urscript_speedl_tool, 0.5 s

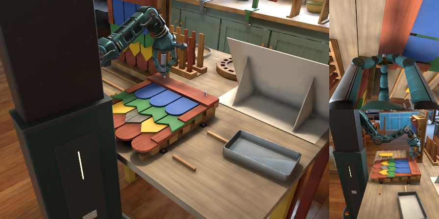R 3 519 1150, 0 100 0, -90 0 -44, 12, tips 0 -13 152, 13 7 153, -13 8 153. Base. Camera 633, 1 53 85, 100 -1 0

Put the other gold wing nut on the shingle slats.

speedl(in_tool([-0.003, 0.007, -0.007, 0.00, 0.00, 0.00]), a=5)
rq_move(254)
set_thumb([0.000, 0.000, 0.000])
set_index([0.001, 0.002, 0.001])
set_middle([-0.002, 0.001, 0.001])
set_base([0.000, 0.000, 0.000])
